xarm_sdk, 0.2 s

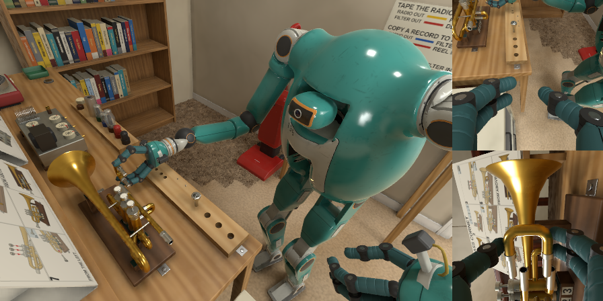R 626 -187 897, 95 31 -1, -1 -1 -100, 50, tips 0 -33 145, 12 33 146, -12 35 146. L 333 313 1017, 12 -76 -64, -99 -17 1, 28, tips 0 21 146, 12 -21 147, -12 -26 147. Base. Camera 616 381 1397, -39 -67 -63, -88 46 6
right.set_servo_cartesian([625.6, -187.4, 896.9, -90.6, -0.4, -72.0])
right.set_gripper_position(338)
right.move_thumb(0.0, -33.1, 145.0)
right.move_index(11.5, 33.0, 146.3)
right.move_middle(-11.5, 35.1, 146.3)
left.set_servo_cartesian([332.8, 313.1, 1016.9, 178.9, -50.3, -79.6])
left.set_gripper_position(187)
left.move_thumb(0.0, 21.2, 145.6)
left.move_index(11.5, -21.2, 146.6)
left.move_middle(-11.5, -26.0, 146.9)
base.move(0.0, 0.0, 0.0)

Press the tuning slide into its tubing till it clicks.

right.set_servo_cartesian([647.0, -174.4, 885.9, -90.6, -0.5, -72.2])
right.set_gripper_position(237)
right.move_thumb(0.0, -9.3, 138.1)
right.move_index(11.5, 13.6, 142.2)
right.move_middle(-11.5, 14.6, 142.3)
left.set_servo_cartesian([333.2, 313.3, 1017.1, 179.1, -50.3, -79.7])
left.move_thumb(0.0, 21.1, 145.5)
left.move_index(11.5, -21.5, 146.6)
left.move_middle(-11.5, -26.2, 146.9)
base.move(0.2, 0.0, 0.0)
